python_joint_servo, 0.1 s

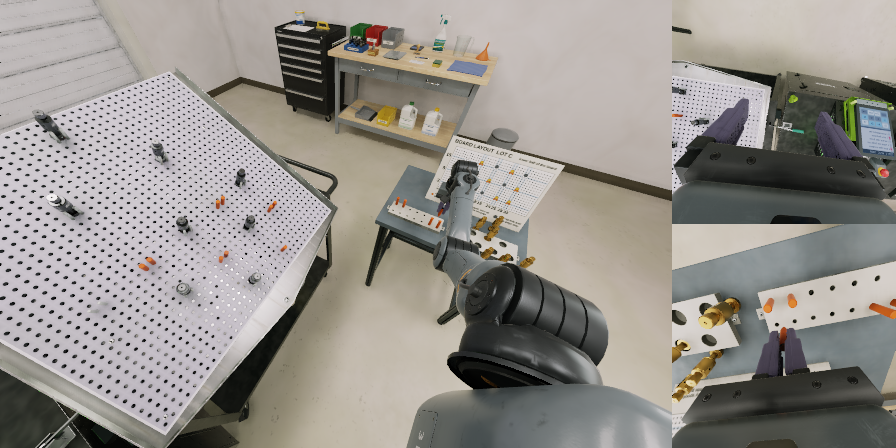R joints 7 39 81 59 -7 -97 15, 128 -841 892, 0 -1 -100, 100 -1 0, 10. L joints -11 146 40 115 -75 55 149, 383 261 1338, 0 0 -100, 0 100 0, 94. Torso joints 484. Base. Head -60 52. Camera 198 -65 1611, 31 -53 -79, -86 -51 0
right.servo_j([0.118, 0.673, 1.409, 1.021, -0.116, -1.696, 0.253])
right.gripper.move(0.010)
left.servo_j([-0.197, 2.541, 0.696, 1.999, -1.307, 0.964, 2.598])
left.gripper.move(0.094)
torso.move(0.484)
base.move(0.000, 0.000, 0.000)
head.move(-1.040, 0.912)

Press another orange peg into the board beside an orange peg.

right.servo_j([0.161, 0.610, 1.307, 1.164, -0.073, -1.760, 0.334])
right.gripper.move(0.000)
left.servo_j([-0.196, 2.541, 0.695, 1.998, -1.308, 0.964, 2.597])
head.move(-1.038, 0.912)
